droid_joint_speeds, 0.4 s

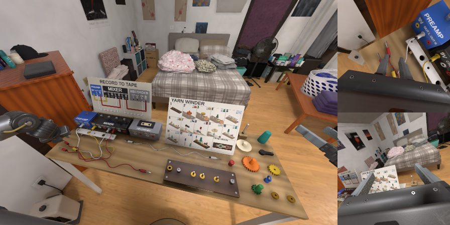R joints -33 58 51 144 -31 -19 -84, 450 -418 1148, 96 26 -7, 24 -95 -18, 110. L joints 55 83 -72 94 -54 -32 -44, 466 695 869, 36 40 -84, 69 -72 -5, 29. Torso joints 735. Base. Camera 140 12 1439, 74 11 -66, 15 -99 0

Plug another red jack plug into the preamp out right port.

[0.00, 0.00, 0.00, 0.00, 0.00, 0.00, 0.00, 0.00, -0.12, 0.02, -0.05, -0.01, 0.13, -0.03, 0.26, 0.74, 0.000, 0.000, 0.000, 0.000]
